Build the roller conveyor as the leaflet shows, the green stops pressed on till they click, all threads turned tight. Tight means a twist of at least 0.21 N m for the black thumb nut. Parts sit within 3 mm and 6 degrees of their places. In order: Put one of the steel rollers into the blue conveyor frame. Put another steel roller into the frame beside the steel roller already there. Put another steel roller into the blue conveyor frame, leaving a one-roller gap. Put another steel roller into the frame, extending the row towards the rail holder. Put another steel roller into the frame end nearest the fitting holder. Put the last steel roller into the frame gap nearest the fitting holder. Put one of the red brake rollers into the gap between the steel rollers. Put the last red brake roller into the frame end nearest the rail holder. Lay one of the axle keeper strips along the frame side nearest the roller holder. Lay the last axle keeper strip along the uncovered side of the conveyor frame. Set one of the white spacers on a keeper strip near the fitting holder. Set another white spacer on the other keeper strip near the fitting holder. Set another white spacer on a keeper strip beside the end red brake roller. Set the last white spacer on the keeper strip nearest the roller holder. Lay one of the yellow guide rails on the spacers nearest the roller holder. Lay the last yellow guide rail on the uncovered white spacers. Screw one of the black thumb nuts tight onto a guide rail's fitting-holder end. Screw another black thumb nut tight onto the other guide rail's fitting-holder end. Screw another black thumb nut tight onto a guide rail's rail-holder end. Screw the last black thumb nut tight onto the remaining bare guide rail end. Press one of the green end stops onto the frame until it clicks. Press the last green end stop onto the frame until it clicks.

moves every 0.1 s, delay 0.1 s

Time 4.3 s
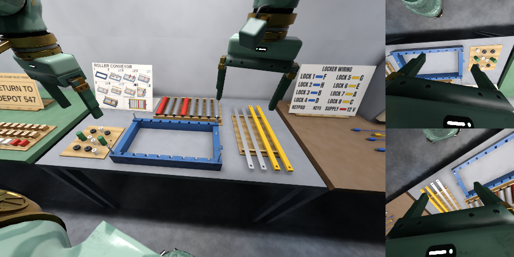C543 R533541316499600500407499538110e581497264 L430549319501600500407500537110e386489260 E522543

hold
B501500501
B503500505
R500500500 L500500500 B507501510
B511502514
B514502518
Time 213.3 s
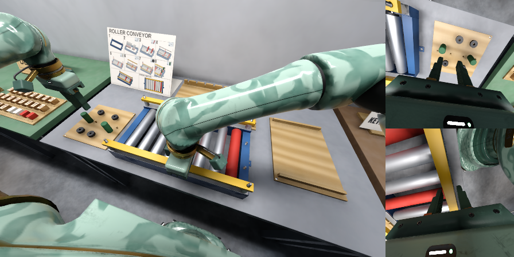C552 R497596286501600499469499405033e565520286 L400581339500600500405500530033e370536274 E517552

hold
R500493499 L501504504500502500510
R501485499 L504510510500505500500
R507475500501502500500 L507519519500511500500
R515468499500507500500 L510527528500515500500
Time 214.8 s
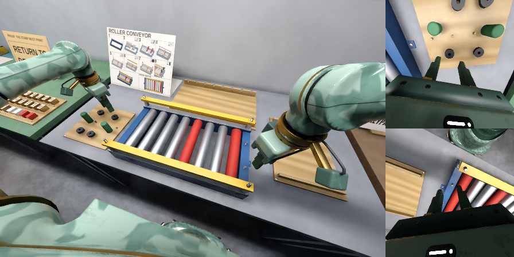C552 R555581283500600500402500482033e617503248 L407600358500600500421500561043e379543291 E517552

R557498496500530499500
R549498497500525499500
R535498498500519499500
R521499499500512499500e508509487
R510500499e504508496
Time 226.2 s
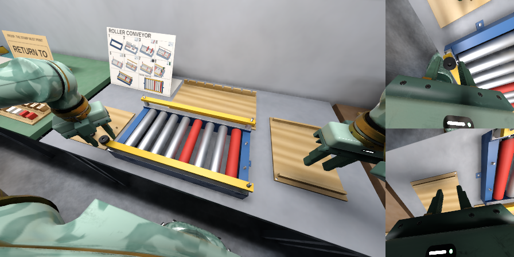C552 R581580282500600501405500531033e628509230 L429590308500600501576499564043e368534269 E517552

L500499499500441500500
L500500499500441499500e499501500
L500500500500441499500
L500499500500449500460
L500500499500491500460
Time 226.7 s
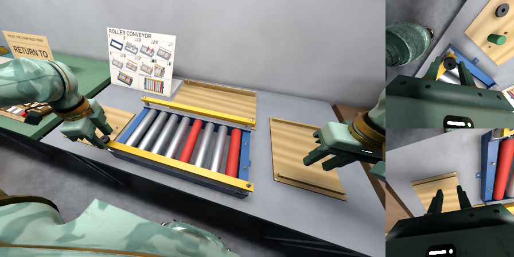C552 R581580282500600501405500531033e628509230 L429590309500600500469500595032e368534269 E517552

L500500499500535500468
L500500499500555500500
L500500499500559500500
L500500499500560501500
L500500499500560501500
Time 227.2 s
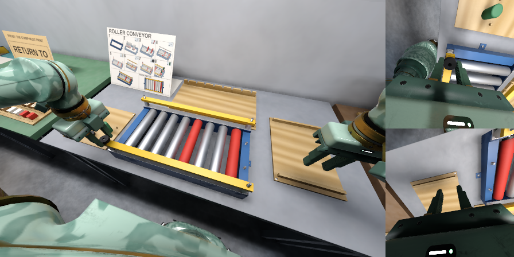C552 R581580282500600501405500531033e628509230 L429590309500600500546499589028e368534269 E517552

L500500500500559500500e500504501
L500500500499559500500
L500500500500559501500
L501500500500560501500
L501500500500559500500
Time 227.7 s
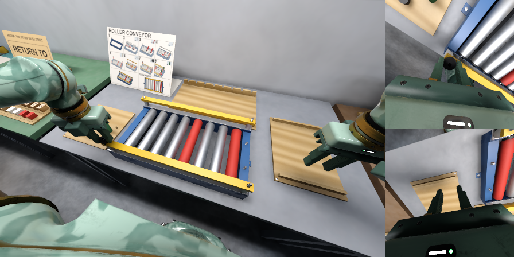C552 R581580282500600501405500531033e628509230 L429590308500600500600500497028e368534269 E517552

L501500500500556500500
L501499500500543500500
L501499500500528500500
L501499500500521500500
L501499500500520500500
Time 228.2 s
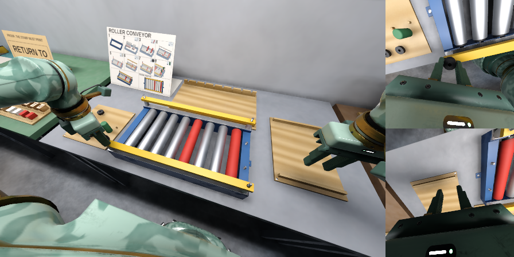C552 R581580282500600501405500531033e628509230 L429590308500600500567500426028e368534269 E517552

L501499500500520500500
L501499500500518500500
L501499500500511500500
hold
hold
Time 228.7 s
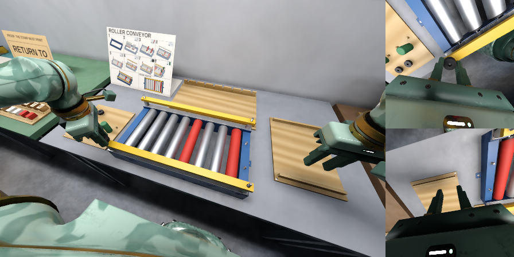C552 R581580282500600501405500531033e628509230 L429590308500600500543500410028e368534269 E517552

L501499499500476499515
L501499499501452499500
L501500500500444500500
L500500500500443500500
L500500500500444500500
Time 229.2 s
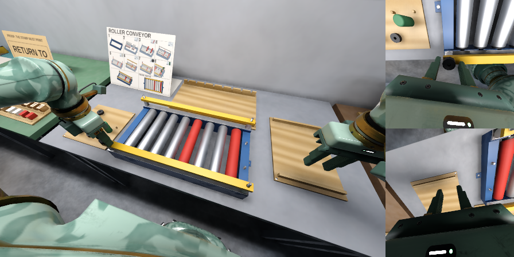C552 R581580282500600501405500531033e628509230 L429590308500600500594500466043e368534269 E517552

L500499499500444500500
L500499500501445500500
L500500500501444500500
L500500499500444500500
L500499499500444500500e500501501
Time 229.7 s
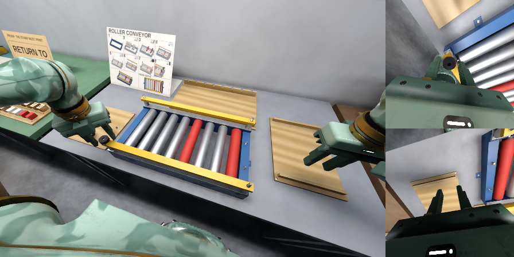C552 R581580282500600501405500531033e628509230 L429590308500600501582500557043e368533269 E517552

L500500500500444500500
L500500500500444499500
L499500500500444499500
L499499499500444500500
L500499499500444500500e500502501
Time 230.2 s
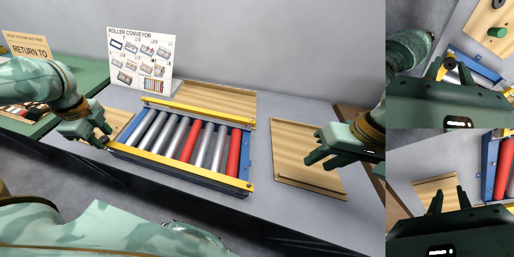C552 R581580282500600501405500531033e628509229 L429590308500600500478500598043e368532269 E517552

L501500500500445500500
L500500500500445500500
L500500499500444500500
L500499500501444500500
L500499500501444500500
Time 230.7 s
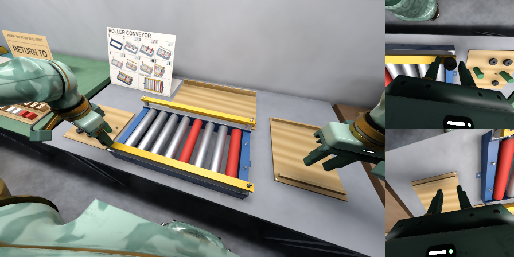C552 R581580282500600501405500531033e628509230 L429590308500600501404500529043e368532269 E517552

L500500499500444499500
L500500499500444499500
L500499500500443500500e500501501
L500499500500452500460
L500500500500492500460
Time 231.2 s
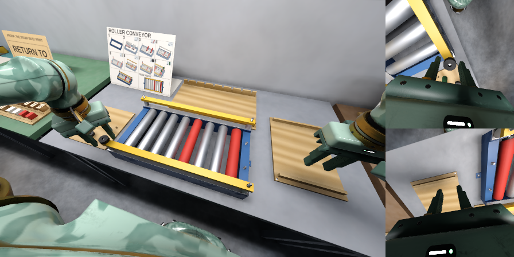C552 R581580282500600501405500531033e628509229 L429590308500600500421500439043e368531269 E517552

L500500499500534500468
L500500500500553500500
L500500500500556500500
L501500500500556500500
L501500500500557500500e499506501
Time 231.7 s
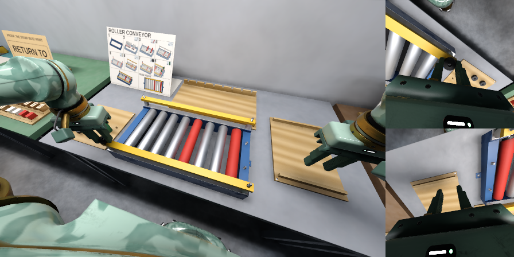C552 R581580282500600501405500531033e628509229 L429590308500600501401500514027e368531269 E517552

L501500500500556500500
L501499500500557500500
L501499500500556501500
L501499500500556501500
L501499500500556501500
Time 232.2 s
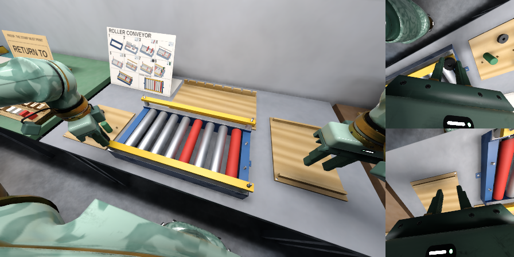C552 R581580282500600501405500531033e628509230 L429590308500600500465500594027e368533269 E517552

L501499499500556501500
L501499499500556501500
L502499499500555500500
L502499499500556500500
L501499499500557500500
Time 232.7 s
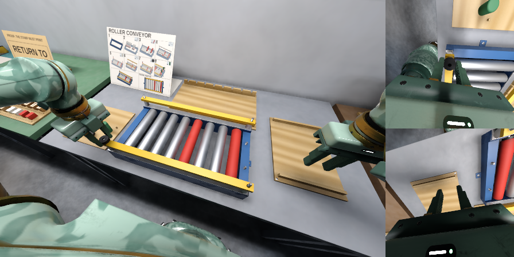C552 R581580282500600501405500531033e628509230 L429590308500600501564499577027e368533269 E517552

L501499499500557500500
L501499499500557501500
L501499499500556501500
L501499499500556501500e499505502
L501499499500556501500
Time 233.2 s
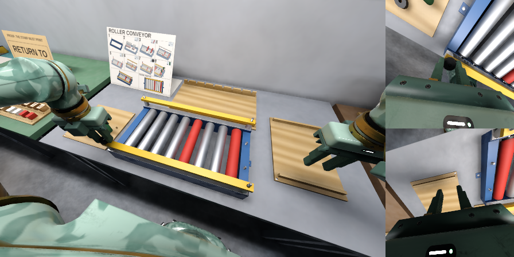C552 R581580282500600501405500531033e628509229 L429590308500600501598500481027e368534269 E517552

L501499499500557501500
L501499499500556501500
L500499499500552501500
L500499499500533501500
hold
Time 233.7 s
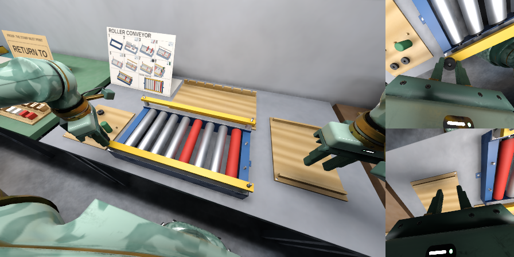C552 R581580282500600501405500531033e628509230 L429590308501600500545500411027e368534269 E517552

hold
hold
hold
L500499499500477500516
L500499499500453500500
L500499499500444501500
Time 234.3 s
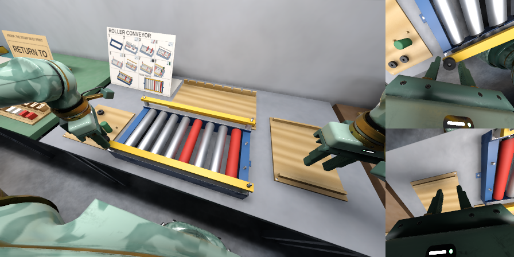C552 R581580282500600501405500531033e628509230 L429590308501600500563500423043e368534269 E517552

L500499500500443500500
L500500500500443500500
L500500499500444500500
L500499500501444500500e500502501
L499499500501444500500
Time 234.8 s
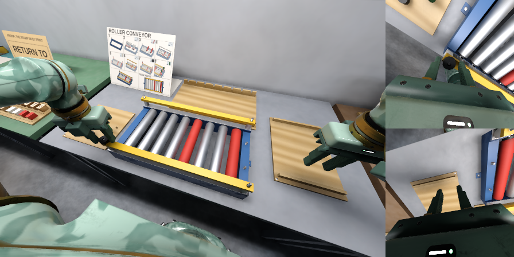C552 R581580282500600501405500531033e628509230 L429590308500600500598500519043e368533269 E517552

L500500500500444500500
L500500499500444500500
L500500499500444500500
L500500499500444499500
L500499500500444499500
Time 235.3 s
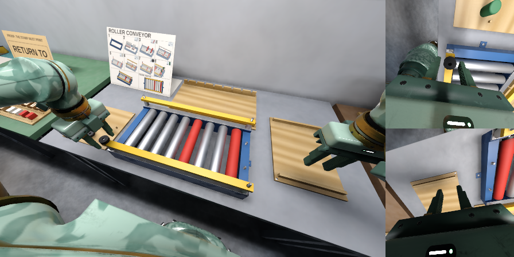C552 R581580282500600501405500531033e628509230 L429590308500600501521499598043e368533269 E517552

L500499500500444500500
L500500500500444500500e499503501
L500500500500444500500
L500499500500444500500
L500500499500443500500
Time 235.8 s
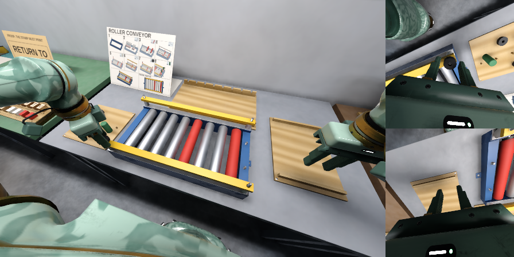C552 R581580282500600501405500531033e628509230 L429590308500600500432500574043e368533269 E517552

L500500499501444500500
L500499499501444499500
L500499500500444499500
L500500500500443499500
L500500500500444500500
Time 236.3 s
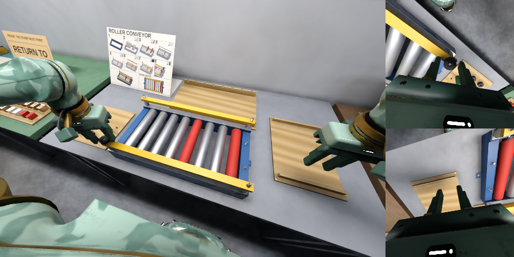C552 R581580282500600501405500531033e628509230 L429590308500600500406500466043e368532269 E517552

L500499499500452500460
L500499499500491500460e499504500
L500500500500533500471
L500500500500553500500
L500500500500557500500
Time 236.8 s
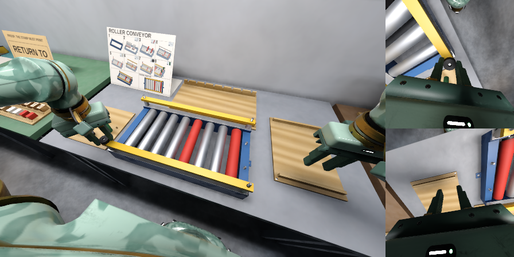C552 R581580282500600501405500531033e628509230 L429590308500600500404500471028e368533269 E517552

L500499500500557500500
L501499500500556500500
L501499500500556500500
L501499500500556500500
L501499500500557501500
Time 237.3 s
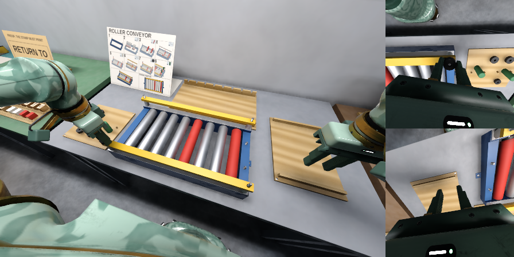C552 R581580282500600501405500531033e628509230 L429590308500600500428500570028e368532269 E517552

L501499500500557501500
L501499500500557500500
L502499500500556500500
L502499499500556500500
L501499499500557500500e500505501
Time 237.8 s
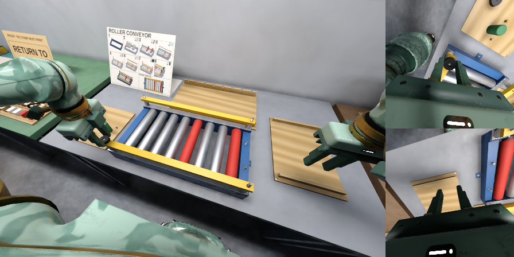C552 R581580282500600501405500531033e628509230 L429590308500600500516500599028e368533269 E517552

L501499499500557500500
L500499499500557500500
L500499500500556500500
L501499500500556500500
L501499500500556500500
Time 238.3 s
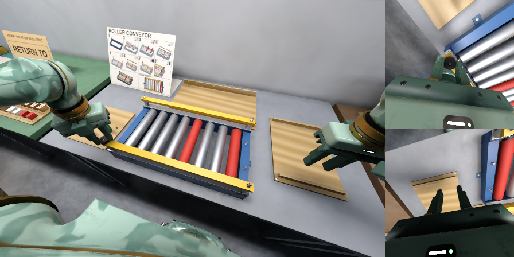C552 R581580282500600501405500531033e628509230 L429590308500600500597500524027e368534269 E517552

L501499500500554500500
L501499500500540500500
L501499500500526501500
L501499500500520501500
L501499500500519500500
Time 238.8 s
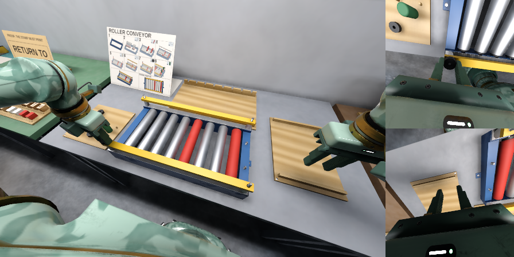C552 R581580282500600501405500531033e628509230 L429590308500600500591500459027e368534269 E517552

L501499500500519500500
L501499500500521500500
L501499500500534500500
L501499500500544501500
L501499500500531501500
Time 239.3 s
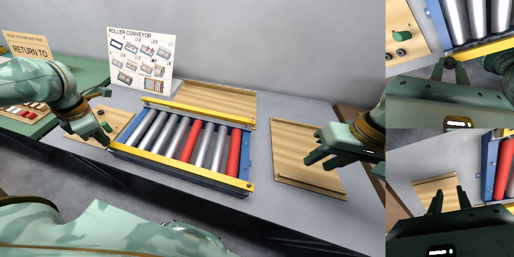C552 R581580282500600501405500531033e628509230 L429590308500600500553500415027e368534269 E517552

L502499500500512500500
hold
hold
L501499500500500500500
hold
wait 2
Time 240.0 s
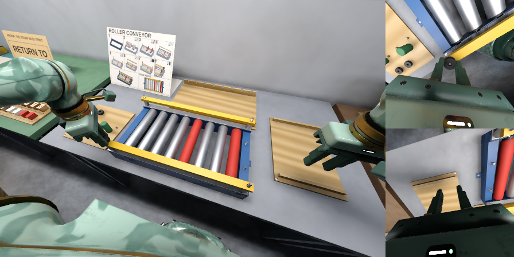C552 R581580282500600501405500531033e628509230 L429590308500600500542500409027e368534269 E517552

L500500500500500500500
hold
hold
hold
L500500500500500500500
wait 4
L501499500501475500516
L501499500501451500500
L501499499500444500500
L500499499500444500500
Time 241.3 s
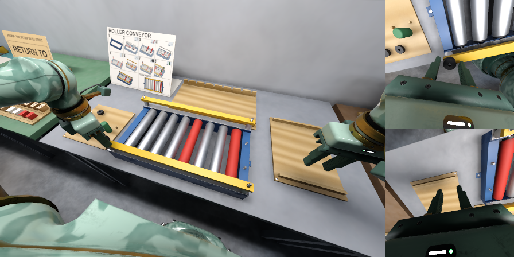C552 R581580282500600501405500531033e628509230 L429590308500600500585500447043e368533269 E517552

L500500500500444500500
L500500500501444500500
L500500499501444500500
L500499499500444499500
L500499500500443499500
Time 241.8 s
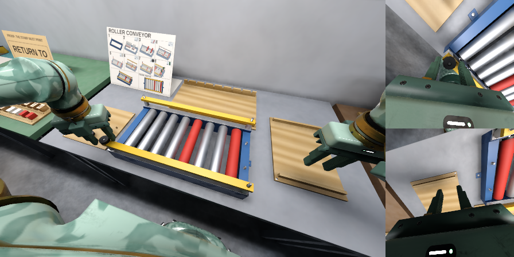C552 R581580282500600501405500531033e628509230 L429590308500600500588500548043e368532269 E517552

L500500500500444500500e500504502
L500500500500444500500
L500499500500444500500
L499500499500444500500
L500500499500444500500
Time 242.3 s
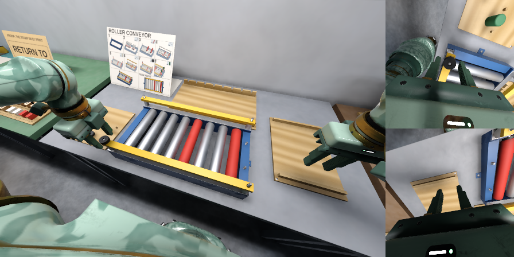C552 R581580282500600501405500531033e628509230 L429590308500600500511500599043e368533269 E517552

L500499499500443500500
L500499500500444500500
L500500500501444500500
L500500499501444499500
L500500499500444499500
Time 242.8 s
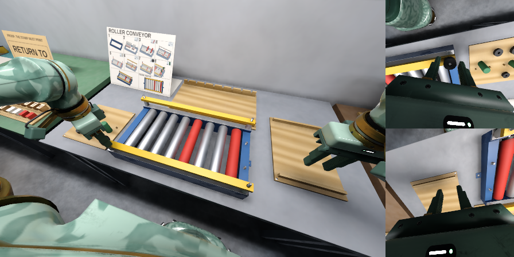C552 R581580282500600501405500531033e628509230 L429590308500600501418499558043e368531269 E517552

L500499500500444500500e499503501
L500499500500445500500
L500500500500444500500
L500500499500444500500
L500499500501451499460
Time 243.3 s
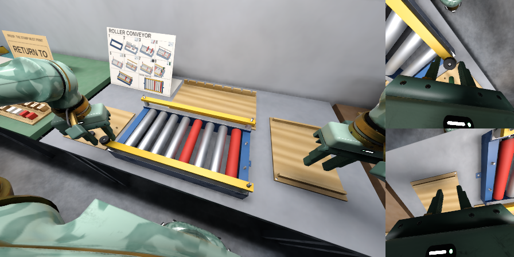C552 R581580282500600501405500531033e628509230 L429590308500600500415500447043e368531269 E517552

L500499500501491499460
L500500499500534500465
L501500499500553501500
L501500499500553501500
L500500499499540500500
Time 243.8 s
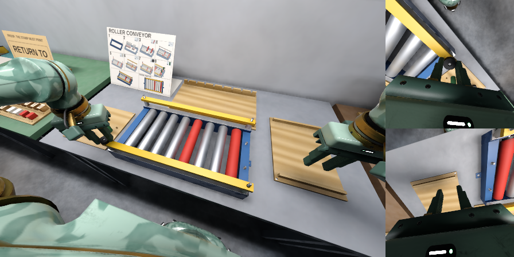C552 R581580282500600501405500531033e628509230 L429590308500600501402500481029e368531269 E517552

L500500499499527500500
L500500499500520500500
L501500499500518500500
L501500499500519500500
L501500499500521500500
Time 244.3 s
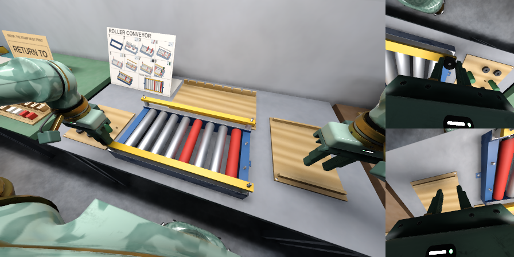C552 R581580282500600501405500531033e628509230 L429590308500600501406500533029e368531269 E517552

L501500499500534501500
L501500499500548501500e500506502
L501499499499555500500
L501499499500554500500
L501499499500541500500
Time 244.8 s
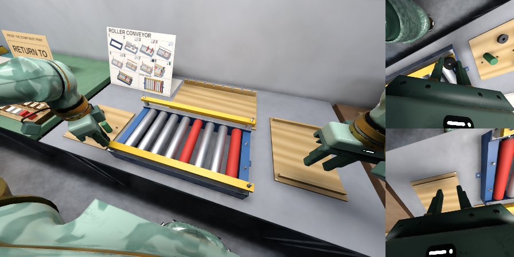C552 R581580282500600501405500531033e628509229 L429590308500600500463500593029e368532269 E517552

L501499499500526500500
L501499499500520500500
L501499499500518500500
L501499499500518500500
L501499499500521500500
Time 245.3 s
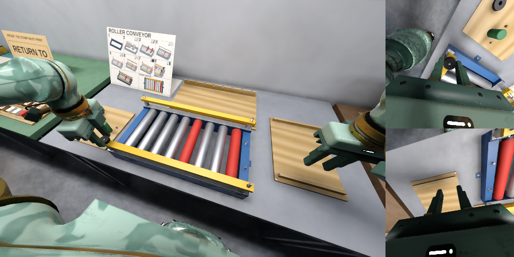C552 R581580282500600501405500531033e628509229 L429590308500600500501500600028e368532269 E517552

L501499499500534500500
L501499499500548500500
L501499499500555500500
L501499499500556500500
L501499499500556500500
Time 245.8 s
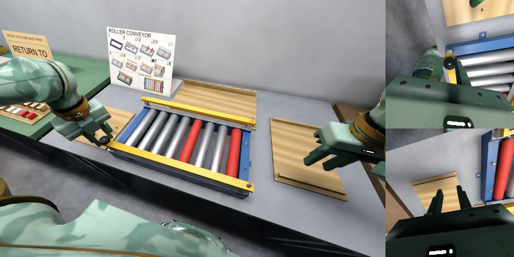C552 R581580282500600501405500531033e628509229 L429590308500600501579499562028e368532269 E517552

L501499499500556501500
L501499499500555501500
L501499499499557500500e500505502
L501499499499556500500
L501499499500556500500
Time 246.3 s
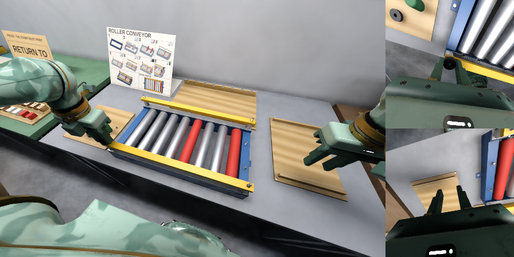C552 R581580282500600501405500531033e628509229 L429590308500600500592500461028e368533269 E517552

L501499499500557500500
L500499499500552500500
L500499499500532500500
hold
hold
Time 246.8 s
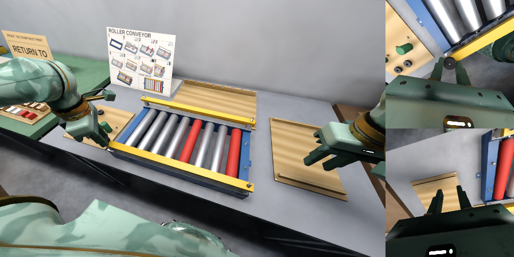C552 R581580282500600501405500531033e628509229 L429590308500600500544500410028e368533269 E517552

L501499499500500500500
L501499499500496500515
L501499499500476500500
L500499499500454500500
L499499500500443500500
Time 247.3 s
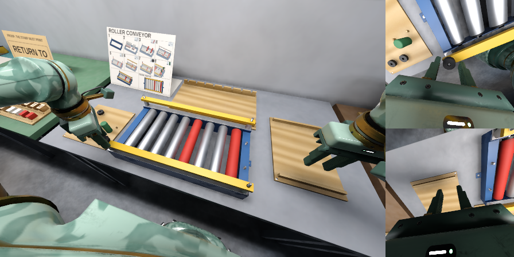C552 R581580282500600501405500531033e628509230 L429590308500600500572500430043e368533269 E517552

L499499500501441500500
L500500500501442500500
L500500499500442500500e499504501
L500500500500442499500
L500499500500442500500
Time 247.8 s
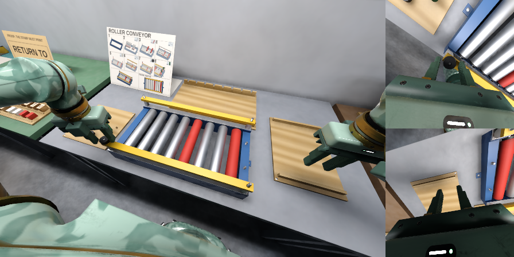C552 R581580282500600501405500531033e628509230 L429590308500600500597500523043e368533269 E517552

L500499499500442500500
L500500500500443500500
L500500500500442500500
L500500499500441500500
L500500499500442500500
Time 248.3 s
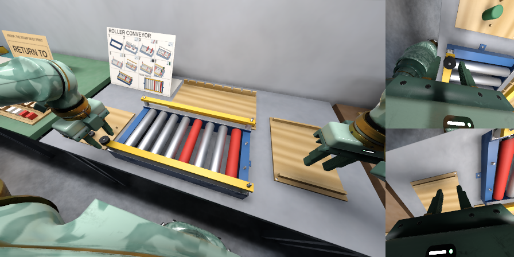C552 R581580282500600501405500531033e628509230 L429590308500600500513500599043e368532269 E517552

L500499500501442500500
L500499500501442500500
L500500499500442499500
L500500499500442499500
L500499500500442500500e500501501
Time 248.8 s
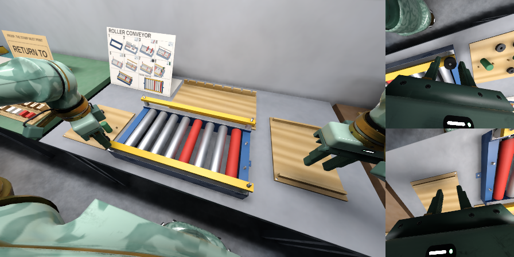C552 R581580282500600501405500531033e628509230 L429590308500600500424500565043e368531269 E517552

L500499500500443500500
L500500500500442500500
L500500499500442499500
L500499499501442499500e500502499
L500499500501442500500
